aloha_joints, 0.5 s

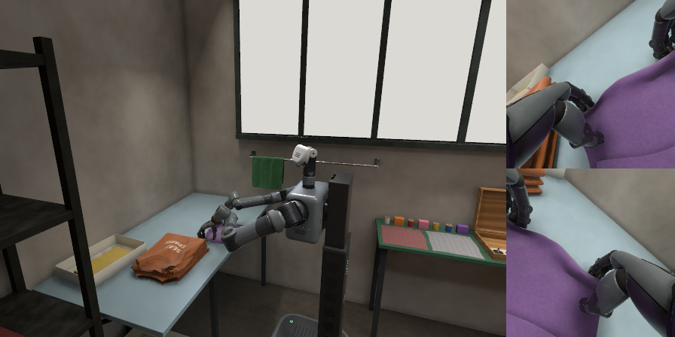R joints 45 44 -51 88 39 -59 44, 684 -164 817, -2 3 -100, 99 14 -1, 43, tips 17 21 123, 26 77 125, 6 84 124, -16 84 121. L joints 55 30 -66 88 26 -76 82, 652 27 818, 1 -3 -100, -98 -19 -1, 55, tips 17 -16 125, 27 -86 126, 6 -88 125, -16 -90 121. Torso joints 600. Base. Camera -263 1350 1680, 40 -88 -26, -91 -42 -1
[0.958, 0.530, -1.154, 1.533, 0.446, -1.325, 1.428, 0.57, 0.017, -0.016, 0.125, 0.027, -0.086, 0.126, 0.006, -0.088, 0.125, -0.016, -0.090, 0.121, 0.777, 0.771, -0.883, 1.544, 0.686, -1.032, 0.763, 0.45, 0.017, 0.021, 0.123, 0.026, 0.077, 0.125, 0.006, 0.084, 0.124, -0.016, 0.084, 0.121, 0.600, 0.000, 0.000, 0.000]

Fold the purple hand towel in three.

[0.946, 0.533, -1.160, 1.551, 0.429, -1.333, 1.442, 0.20, 0.018, -0.036, 0.120, 0.025, -0.069, 0.123, 0.006, -0.070, 0.124, -0.015, -0.072, 0.121, 0.753, 0.784, -0.882, 1.572, 0.668, -1.027, 0.776, 0.11, 0.019, 0.039, 0.120, 0.024, 0.061, 0.122, 0.006, 0.068, 0.123, -0.014, 0.066, 0.121, 0.599, 0.000, 0.000, 0.000]
